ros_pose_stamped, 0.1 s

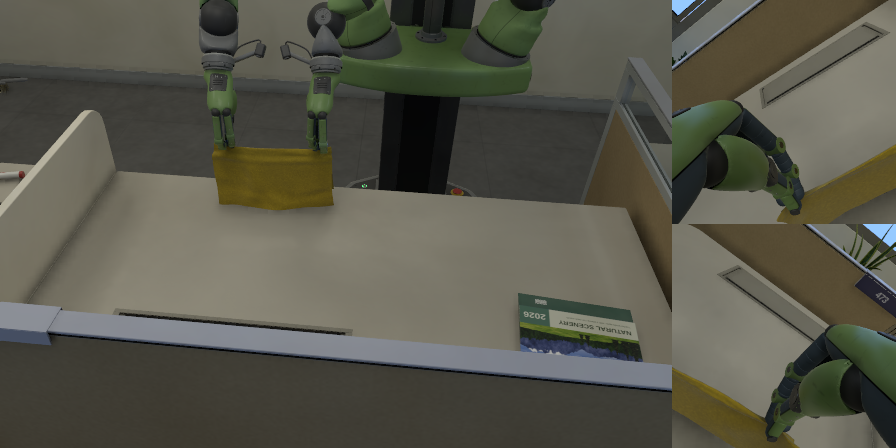R 592 -436 156, 0 0 -100, 100 8 0, 0, tips 13 28 147, 21 36 142, 5 36 141. L 579 -246 156, 0 2 -100, -100 -8 0, 0, tips 13 -30 147, 23 -36 142, 5 -38 142. Camera 1658 -110 836, -77 -7 -63, -10 99 1
right_pose: {position: {x: 0.5915, y: -0.4364, z: 0.1561}, orientation: {x: 0.678, y: 0.735, z: -0.001, w: 0.001}}
right_gripper: {position: 0.0000}
right_thumb: {thumb_x: 0.0131, thumb_y: 0.0275, thumb_z: 0.1472}
right_index: {index_x: 0.0207, index_y: 0.0361, index_z: 0.1418}
right_middle: {middle_x: 0.0050, middle_y: 0.0363, middle_z: 0.1409}
left_pose: {position: {x: 0.5785, y: -0.2463, z: 0.1560}, orientation: {x: -0.736, y: 0.677, z: 0.006, w: 0.006}}
left_gripper: {position: 0.0000}
left_thumb: {thumb_x: 0.0133, thumb_y: -0.0301, thumb_z: 0.1468}
left_index: {index_x: 0.0226, index_y: -0.0363, index_z: 0.1418}
left_middle: {middle_x: 0.0047, middle_y: -0.0383, middle_z: 0.1419}

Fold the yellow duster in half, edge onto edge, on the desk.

right_pose: {position: {x: 0.6162, y: -0.4342, z: 0.1606}, orientation: {x: 0.677, y: 0.736, z: -0.001, w: 0.000}}
right_thumb: {thumb_x: 0.0164, thumb_y: 0.0529, thumb_z: 0.1446}
right_index: {index_x: 0.0173, index_y: 0.0236, index_z: 0.1343}
right_middle: {middle_x: 0.0050, middle_y: 0.0311, middle_z: 0.1378}
left_pose: {position: {x: 0.6030, y: -0.2444, z: 0.1604}, orientation: {x: -0.735, y: 0.678, z: 0.006, w: 0.005}}
left_thumb: {thumb_x: 0.0166, thumb_y: -0.0581, thumb_z: 0.1433}
left_index: {index_x: 0.0170, index_y: -0.0241, index_z: 0.1342}
left_middle: {middle_x: 0.0049, middle_y: -0.0311, middle_z: 0.1381}
